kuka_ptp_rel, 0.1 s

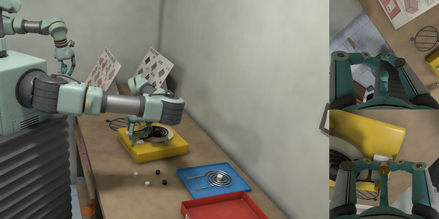R joints 78 54 -86 115 -133 107 77, 439 -266 81, 0 0 -100, -64 77 0, 20, tips 0 -19 131, 14 11 132, -15 9 131. L joints 106 44 -96 106 -123 102 -14, 536 216 239, 26 0 -97, 68 -71 18, 10, tips 0 -1 147, 16 -9 108, -17 -9 108. Torso joints 357. Base. Camera -585 -945 756, 81 44 -40, 50 -86 8

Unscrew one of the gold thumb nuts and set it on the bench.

R: PTP_REL {A1 1.44, A2 -0.03, A3 -1.95, A4 -0.04, A5 1.14, A6 -1.40, A7 -11.58}
R: GRIP(5.3)
